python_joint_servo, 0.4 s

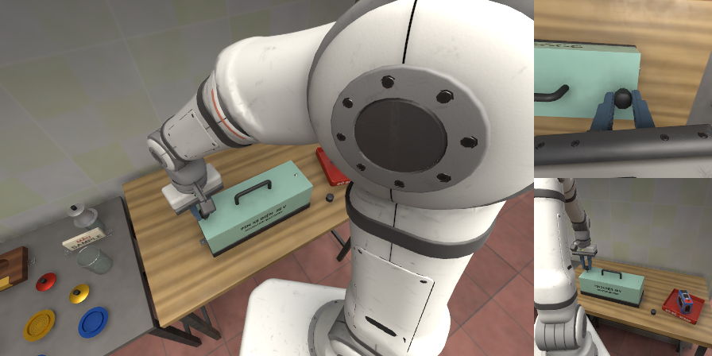R joints -59 11 122 0 47 -167, 268 352 894, 0 0 -100, -72 69 0, 23. Torso joints 387. Base. Head 8 53. Camera -3 161 1410, 60 9 -79, 14 -99 0
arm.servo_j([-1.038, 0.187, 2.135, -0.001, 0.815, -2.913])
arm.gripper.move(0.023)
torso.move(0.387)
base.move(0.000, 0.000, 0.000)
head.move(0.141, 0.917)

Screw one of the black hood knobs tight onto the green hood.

arm.servo_j([-1.038, 0.192, 2.139, -0.001, 0.806, -2.911])
arm.gripper.move(0.000)
head.move(0.139, 0.916)
